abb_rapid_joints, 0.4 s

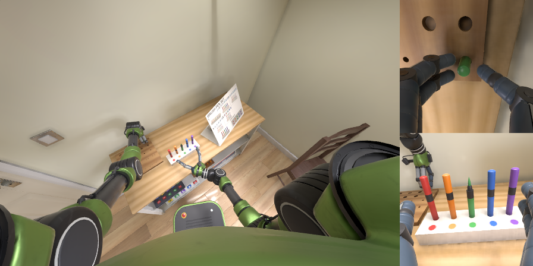R joints -17 -16 80 110 -55 -33, 458 10 132, 89 46 0, 46 -89 0, 126, tips 0 -75 146, 12 74 147, -12 74 147. L joints 10 32 44 -10 -41 -162, 679 336 43, -7 -3 -100, 92 38 -8, 27, tips 0 22 145, 12 -22 147, -12 -22 146. Torso joints 747. Base. Camera 103 -10 939, 53 -8 -84, -15 -99 0
T_ROB_R: MoveAbsJ [-17.3,-16.5,80.1,110.2,-54.8,-32.9], vmax, fine, tool0;
T_ROB_R: g_MoveTo 126.1;
T_ROB_R: Set_thumb [0.0,-75.5,145.7];
T_ROB_R: Set_index [11.5,74.1,146.6];
T_ROB_R: Set_middle [-11.5,74.0,146.6];
T_ROB_L: MoveAbsJ [9.9,32.2,43.7,-10.5,-41.2,-161.9], vmax, fine, tool0;
T_ROB_L: g_MoveTo 26.6;
T_ROB_L: Set_thumb [0.0,22.2,145.4];
T_ROB_L: Set_index [11.5,-21.5,146.7];
T_ROB_L: Set_middle [-11.5,-21.5,146.3];
Set_torso [747.1];
Set_base [0.0,0.0,0.0];

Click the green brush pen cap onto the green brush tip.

T_ROB_R: Set_thumb [0.0,-75.4,145.8];
T_ROB_R: Set_index [11.5,73.7,146.4];
T_ROB_R: Set_middle [-11.5,73.6,146.4];
T_ROB_L: MoveAbsJ [9.9,32.8,41.6,-10.9,-39.5,-161.4], vmax, fine, tool0;
T_ROB_L: g_MoveTo 13.2;
T_ROB_L: Set_thumb [0.0,14.3,145.4];
T_ROB_L: Set_index [11.5,-13.9,146.7];
T_ROB_L: Set_middle [-11.5,-15.5,146.3];
Set_base [-0.1,-0.2,0.0];
